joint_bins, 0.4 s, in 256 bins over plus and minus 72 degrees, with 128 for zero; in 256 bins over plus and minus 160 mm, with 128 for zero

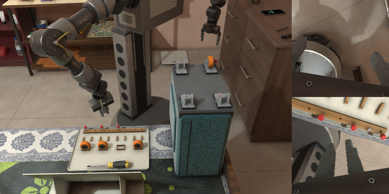R joints 49 85 -123 122 -26 -21 -55, 105 -444 640, -16 19 -97, -32 -94 -13, 18. L joints 55 96 -122 123 -25 -26 11, 131 525 673, 0 -1 -100, 100 4 0, 110. Torso joints 673. Base. Camera 966 -1043 1521, -54 58 -61, 75 67 -4

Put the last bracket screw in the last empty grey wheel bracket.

92 117 127 113 178 113 84 43 128 128 128 128 128 128 128 255 128 128 128 128
